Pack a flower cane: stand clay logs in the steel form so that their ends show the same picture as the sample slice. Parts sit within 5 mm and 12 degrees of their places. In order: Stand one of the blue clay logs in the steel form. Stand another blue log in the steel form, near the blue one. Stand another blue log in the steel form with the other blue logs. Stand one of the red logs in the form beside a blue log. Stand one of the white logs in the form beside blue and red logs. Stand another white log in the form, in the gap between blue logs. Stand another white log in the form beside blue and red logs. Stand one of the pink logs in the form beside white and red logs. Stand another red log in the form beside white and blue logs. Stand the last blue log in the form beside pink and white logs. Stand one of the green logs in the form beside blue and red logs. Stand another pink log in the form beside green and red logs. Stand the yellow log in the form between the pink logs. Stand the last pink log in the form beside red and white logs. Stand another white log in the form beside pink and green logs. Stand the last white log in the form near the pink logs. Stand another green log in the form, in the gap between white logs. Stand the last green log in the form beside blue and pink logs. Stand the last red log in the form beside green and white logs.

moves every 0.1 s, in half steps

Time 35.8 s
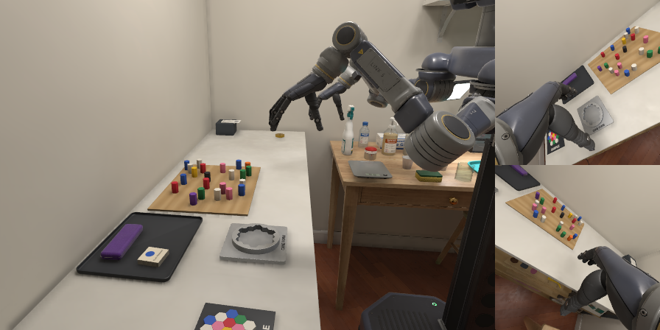C520 R579567576500600500401500516096t515488623i521606624m504606625r487607622l472604602e650553625 L532549462500600500599500484096t515512623i521394624m504394625r487393622l472396602e593543404

R503498499 L503498499
R503492499 L503492499
R503480499e498482499 L503480499e499482502
R503466499e500466500 L503466499e500466500
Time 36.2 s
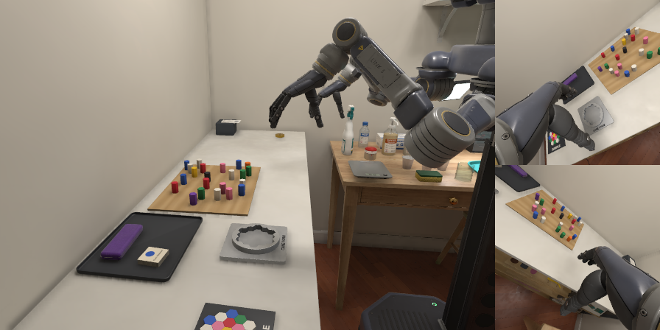C520 R579564576500600500401500516096t515488623i521606624m504606625r487607622l472604602e650552625 L532546462500600500599500484096t515512623i521394624m504394625r487393622l472396602e592541404

R503462499e500462500 L503462499e500462500
R503470499e498470499 L503470499e500470500
R501484498e498484499 L501484498
L501496498
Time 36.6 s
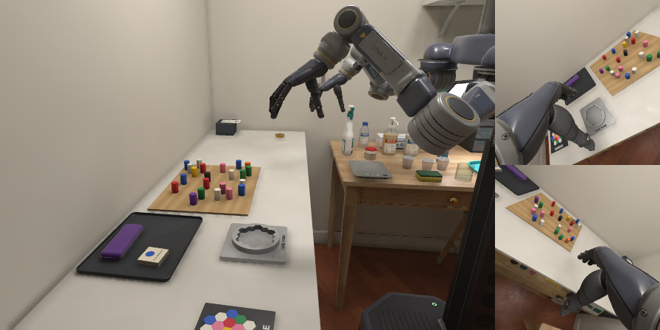C520 R579559576500600500401500516096t515488623i521606624m504606625r487607622l472604602e650545625 L532540462500600500599500484096t515512623i521394624m504394625r487393622l472396602e593535404

hold
hold
hold
hold
B502500505
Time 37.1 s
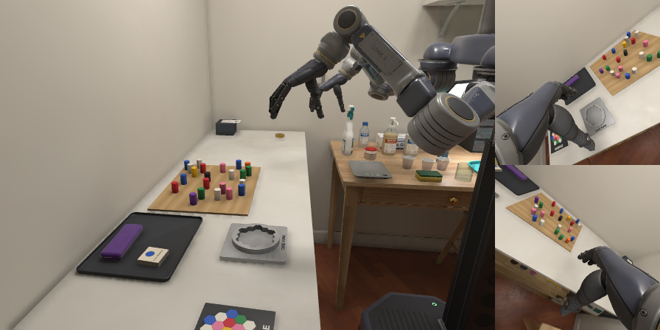C520 R579559576500600500401500516096t515488623i521606624m504606625r487607622l472604602e650545625 L532541462500600500599500484096t515512623i521394624m504394625r487393622l472396602e593535404

B507501514
R500500500 B513502526
B518503536
B523504546
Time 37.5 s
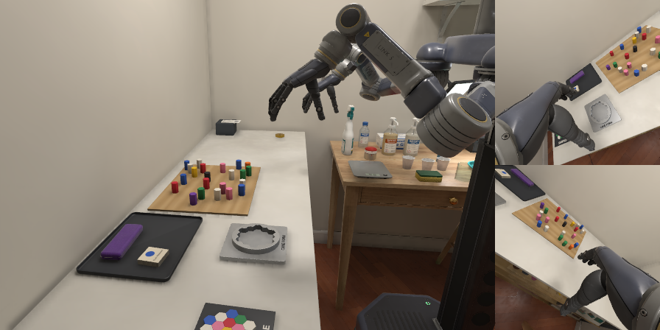C520 R569559569500600500400500509096t515488623i521606624m504606625r487607622l472604602e636545623 L531540452500600500600500491096t515512623i521394624m504394625r487393622l472396602e595535398

B527505555
B531506562
B534507568
B536508573
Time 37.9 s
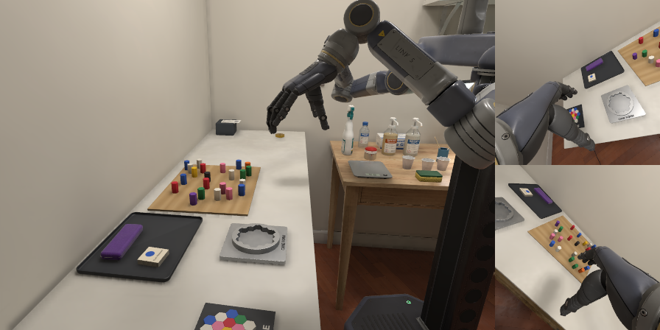C520 R544559546500600500400500490096t515488623i521606624m504606625r487607622l472604602e600545611 L528540424500600500600500510096t515512623i521394624m504394625r487393622l472396602e601535383

B537508576
B538508578
B538508578
B537508575
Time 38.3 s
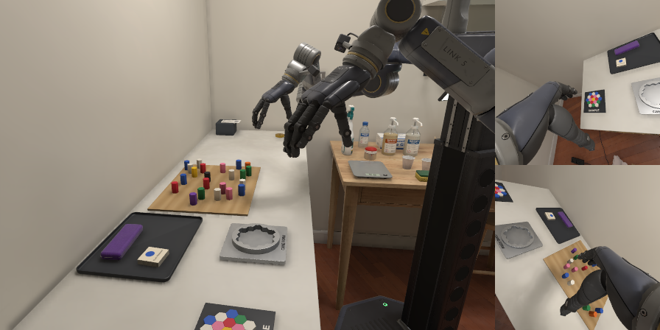C520 R520559511500600500406500467096t515488623i521606624m504606625r487607622l472604602e559545588 L533541388500600500594500533096t515512623i521394624m504394625r487393622l472396602e614535366

B535508571
B532507567
B529506561
B526505553
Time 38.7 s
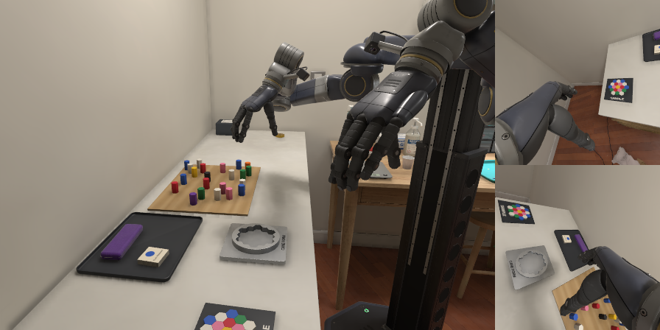C520 R506559476500600500415500448096t515488623i521606624m504606625r487607622l472604602e529545560 L545541359500600500586500552096t515512623i521394624m504394625r487393622l472396602e629535354

B522504544
B517503534
B511502523
B506501512
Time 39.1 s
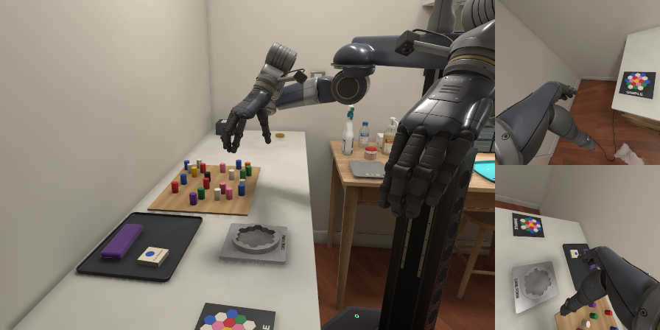C520 R502559457500600500421500439096t515488623i521606624m504606625r487607622l472604602e515545542 L553541344500600500579500561096t515512623i521394624m504394625r487393622l472396602e637535349

hold
hold
hold
hold
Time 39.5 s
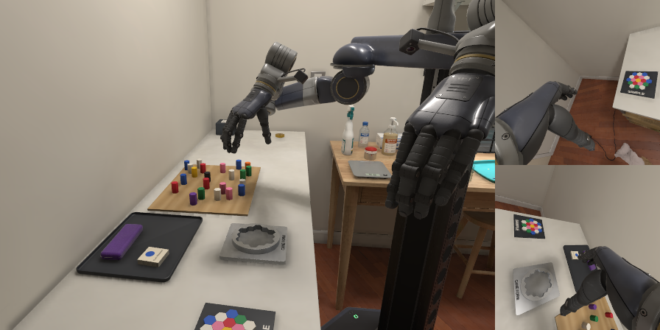C520 R502559456500600500421500439096t515488623i521606624m504606625r487607622l472604602e514545541 L554540344500600500579500561096t515512623i521394624m504394625r487393622l472396602e637535349

hold
hold
hold
hold
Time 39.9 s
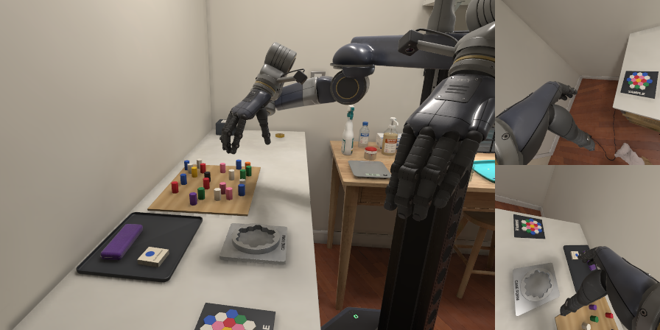C520 R502559456500600500421500439096t515488623i521606624m504606625r487607622l472604602e514545541 L553541344500600500579500561096t515512623i521394624m504394625r487393622l472396602e637535349

hold
Ri499500500m500493500r500499500
Ri497500500m500467494r500480501l501492504
Ri495500500m501445473r501448487l503463506
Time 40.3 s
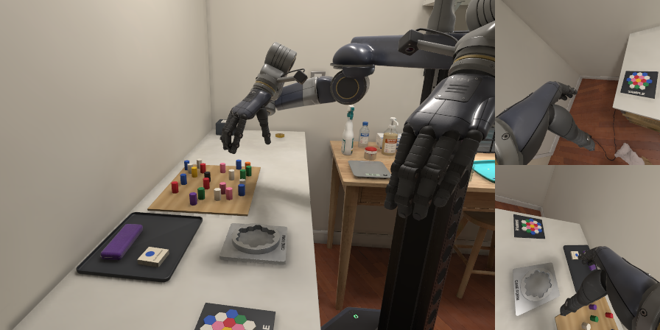C520 R502559456500600500421500439096t515488623i520606624m504594625r487601622l472603603e514545541 L553541344500600500579500561096t515512623i521394624m504394625r487393622l472396602e637535349

Ri495500500m502449457r502437457l507439486
Rm502472461r502458447l506447460
Rr502486461l505473456
Rm500497492r501499487l501496474
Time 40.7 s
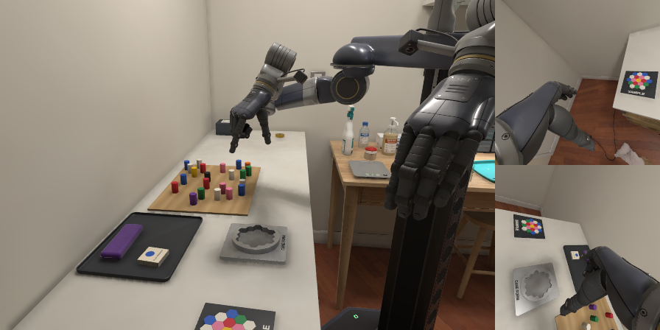C520 R502559456500600500421500439072t515488623i515605624m506544580r490540571l479538572e514545541 L553541344500600500579500561096t515512623i521394624m504394625r487393622l472396602e637535349

Rm500500494r500500498l500500491
Rr500500498
Rr500501497l500500498
R501502506500502500500t500505502i500489502l500501497
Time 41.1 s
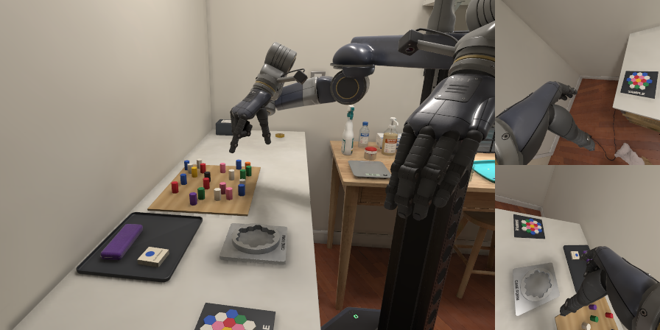C520 R502559456500600500421500439072t515488623i515605624m506544574r490540568l479538562e514545541 L553541344500600500579500561096t515512623i521394624m504394625r487393622l472396602e637535349

R500510522500508500500t500512502i500483502
R498518539500514500500t500511501i500484501
R496524557500520500500t500512500i500489500
R495530566500526500500t500510500i500489500
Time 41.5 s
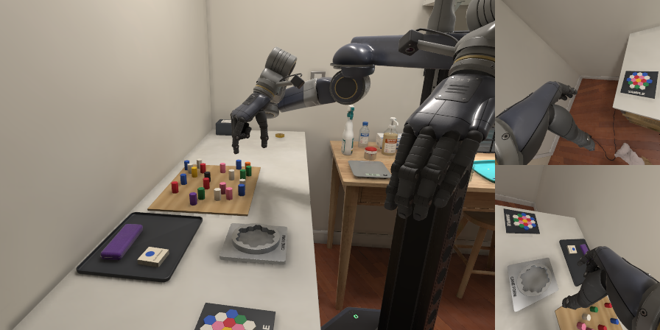C520 R501563464500600500415500447050t515501625i515587626m506544574r490540567l479539560e519549547 L553541344500600500579500561096t515512623i521394624m504394625r487393622l472396602e637535349

R495532569500532500500t500511500i500488500
R495532569500534500500t500511500i500489500e546522542
R495532566502532501500t500510500i500495500e547520538
R494530563502532501500t500510500i500494500e546522533
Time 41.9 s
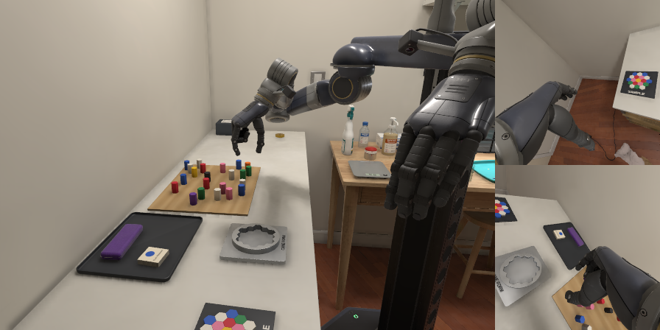C520 R499570479500600500405500469031t515514625i515574626m506544574r490540567l479539560e530555557 L553540344500600500579500561096t515512623i521394624m504394625r487393622l472396602e637535349

R495528562500534500500t500509500e546522528
R495530562500534500500t500504499i500491498r500500499l500500499e547522526
R495530562500534500500t500500499i500499500
R496530564500534500500t500504499i500495499
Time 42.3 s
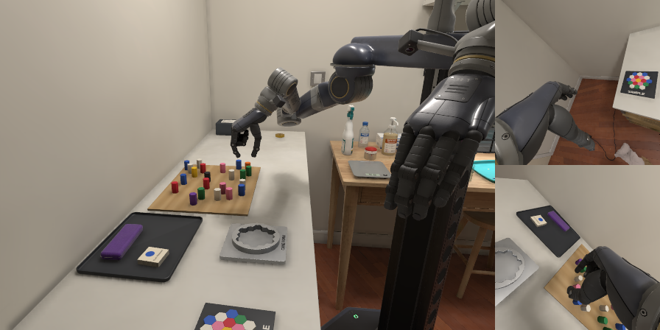C520 R498577492500600499400500495020t515521624i515568625m506544574r490540566l478539559e541561563 L553541344500600500579500561096t515512623i521394624m504394625r487393622l472396602e637535349

R496530564502532501500t501517497i502486497m500500498r500500498l501500498
R496530564502532501500t500502500i500502500m500500501r500500501l501500500
R494532568501534498500m500500501r500500501e549514516
R493530565501530498500t499492502l500500501
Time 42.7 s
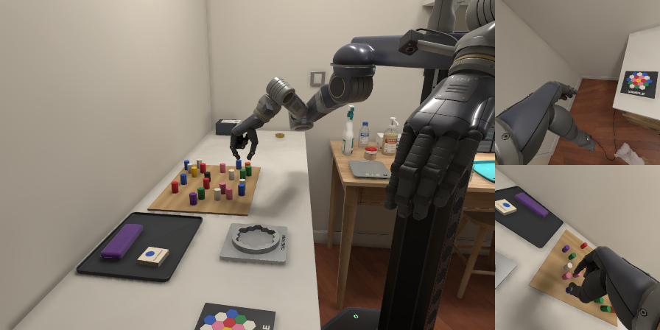C520 R496584507500600499402500520014t515527623i516567625m506544574r490540566l479539559e554566567 L553540344500600500579500561096t515512623i521394624m504394625r487393622l472396602e637535349

R497524548502522501500
R499520531502514501500e528524494
R496516524501510503500e526566460
R497516527499512502500e533606421
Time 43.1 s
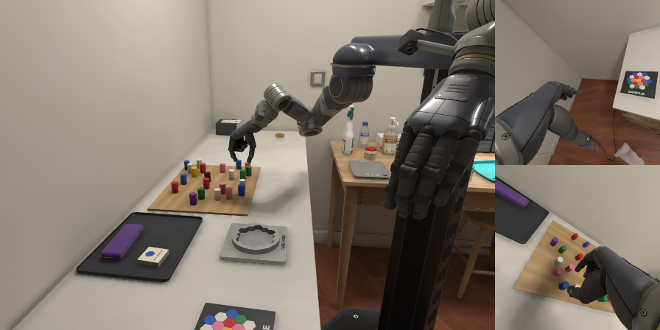C520 R495589515499600500405499532020t515523625i516570625m506544574r490540566l479539559e562574564 L553541344500600500579500561096t515512623i521394624m504394625r487393622l472396602e637535349

R500520526500512500500e534606405
R500528526501508498500e539596387
R500536526501506498500e545588374
R502540523e543562384
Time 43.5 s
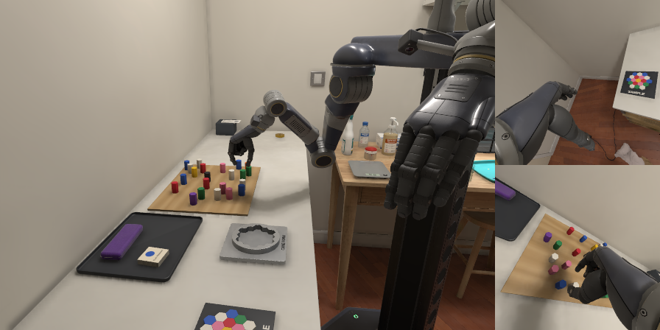C520 R495596521500600499408501539020t515523625i516571625m506544574r490540566l479539559e571595539 L553540344500600500579500561096t515512623i521394624m504394625r487393622l472396602e637535349

R503534514502502501500e535538411
R501522506e521520442
R501510503e508508477
hold
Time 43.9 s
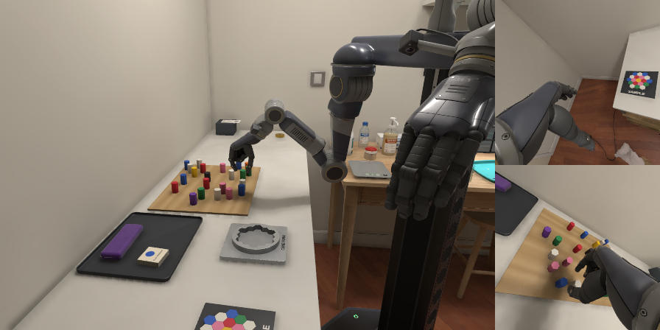C520 R495601522500600500408500540020t515523625i516571625m506544574r490540566l479539559e576601526 L553541344500600500579500561096t515512623i521394624m504394625r487393622l472396602e637535349

hold
hold
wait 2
R503498502
hold
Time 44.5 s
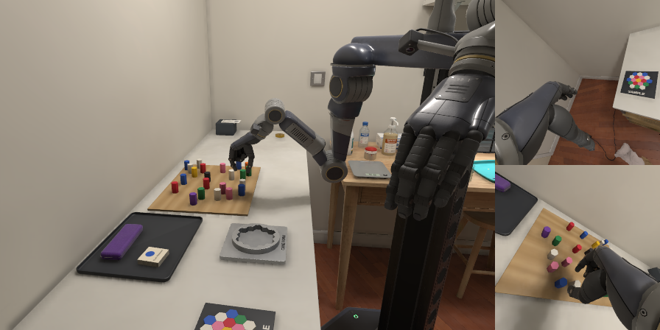C520 R495601523500600500408500540020t515523625i516571625m506544574r490540566l479539559e576601526 L553541344500600500579500561096t515512623i521394624m504394625r487393622l472396602e637535349

hold
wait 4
R502514501
R502530501500502500500
R500542500500504500500
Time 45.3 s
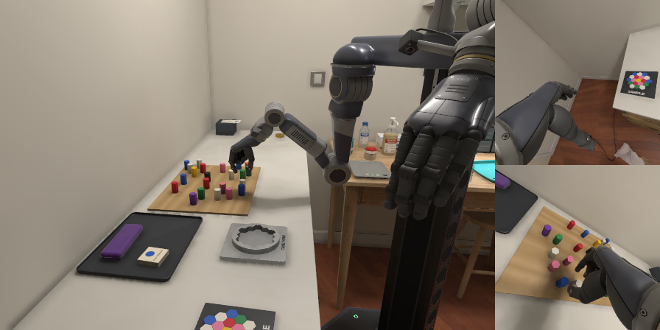C520 R495604523500600500409500541020t515523625i516571625m506544574r490540566l479539559e578602520 L553540344500600500579500561096t515512623i521394624m504394625r487393622l472396602e637535349

R500546500502504501500
R500546500
R502542501
R502534501
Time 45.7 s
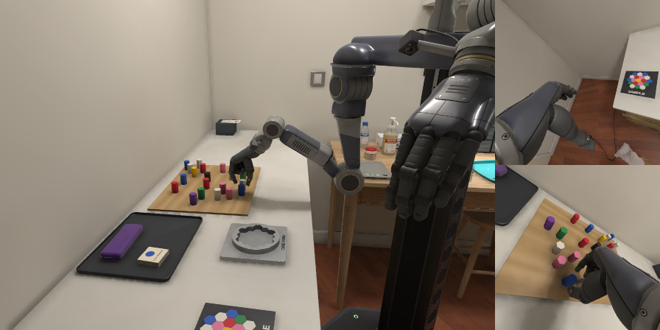C520 R494614523500600500409500542020t515523625i516571625m506544574r490540566l479539559e584603503 L553541344500600500579500561096t515512623i521394624m504394625r487393622l472396602e637535349

R502524501e512498479
R501512503
R502504501
hold
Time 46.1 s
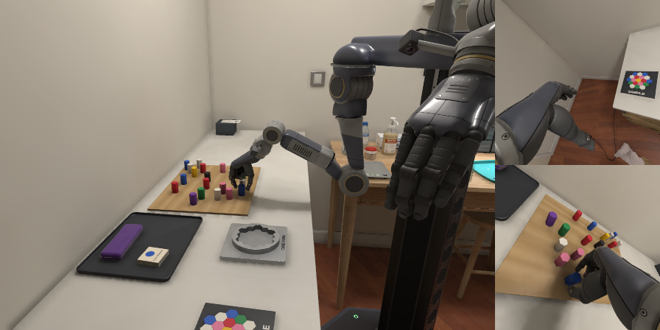C520 R495618523500600500409500542020t515523625i516571625m506544574r490540566l479539559e586603500 L553541344500600500579500561096t515512623i521394624m504394625r487393622l472396602e637535349

hold
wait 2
Rt500507500i499496500
hold
Rt500507500i500496500
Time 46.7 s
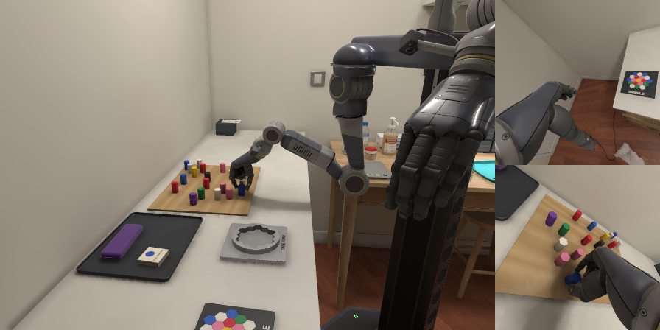C520 R495618523500600500409500542014t515528625i515568625m506544574r490540566l479539559e586603500 L553541344500600500579500561096t515512623i521394624m504394625r487393622l472396602e637535349

Rt500505500i500495500
Rt500505500
Rt500505500i500495500
Rt500504499i500497499
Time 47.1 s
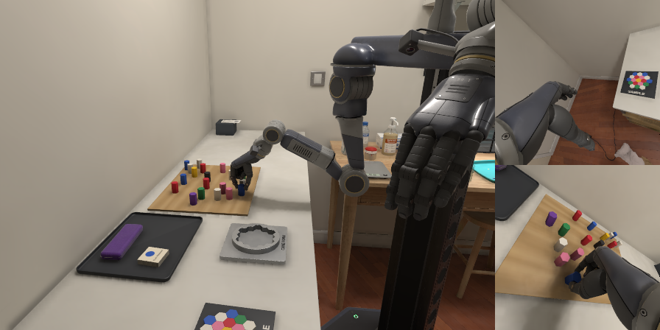C520 R495617523500600500409500542008t515532625i515565626m506544574r490540566l479539559e586603500 L553541344500600500579500561096t515512623i521394624m504394625r487393622l472396602e637535349

Rt501508497i501492498m500500497r500500498l500500498
Rt501511496i502489497r500500497
Ri502489497m500500497l501500497
R502490501t501512497i502488497m500500497r500500497
